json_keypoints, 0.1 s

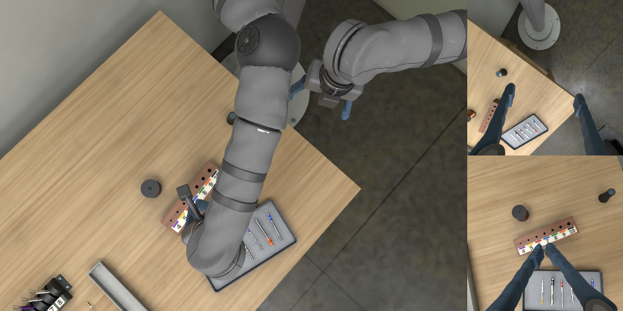R 597 -343 976, -32 -17 -93, -50 87 1, 6. L 414 -36 1063, 0 0 -100, 43 90 0, 124. Camera 615 -260 1785, -16 3 -99, 17 98 0
{"right": {"points": [634.8, -321.8, 1087.9, 603.1, -354.2, 976.1, 590.0, -331.4, 976.3]}, "left": {"points": [414.4, -35.6, 1183.2, 445.1, 29.4, 1063.1, 383.6, -100.8, 1063.3]}}

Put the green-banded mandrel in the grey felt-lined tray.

{"right": {"points": [641.7, -333.8, 1087.4, 630.0, -352.1, 968.9, 619.8, -334.4, 969.0]}, "left": {"points": [414.4, -35.7, 1183.2, 445.1, 29.4, 1063.2, 383.6, -100.9, 1063.3]}}
